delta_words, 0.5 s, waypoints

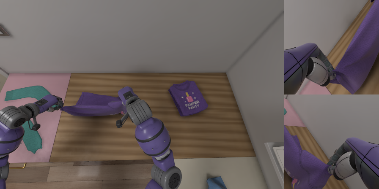R -60 625 287, 0 98 21, -48 -19 86, 0, tips 15 48 121, 20 60 126, 4 57 125, -12 51 122. L -424 717 286, 0 99 16, -46 14 -88, 0, tips 16 -47 121, 17 -59 125, 4 -54 124, -12 -51 122. Base. Camera 903, 3 89 46, 100 -3 0

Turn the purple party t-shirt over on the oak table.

R right 7 down 135 near 140 tipnear 2 ccw 2t504522488i499477490m501490495r500500500 L down 94 near 97 tipaway 2 cw 4 tipleft 1t503478488i503521491m500506497r500500500 B500500500
